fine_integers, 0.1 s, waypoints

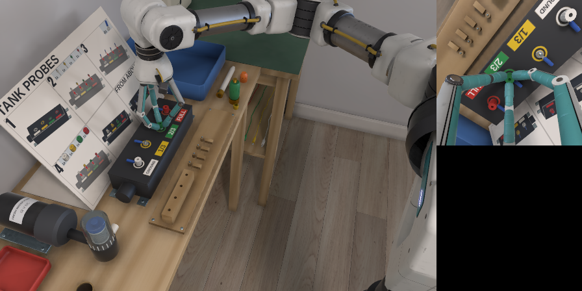R 632 -158 79, 0 0 -100, 95 32 0, 9, tips 0 -10 199, 10 6 199, -9 5 199. Base. Camera 204 397 741, 29 -61 -73, -90 -44 1
63153,-15782,7928,18268,25556,11,881,0,-1031,19857,1008,561,19919,-919,524,19871,0,0,0

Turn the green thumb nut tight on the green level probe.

63195,-15663,8042,25839,17887,7,0,0,210,19394,-768,-448,19133,660,-271,19193,0,57,1
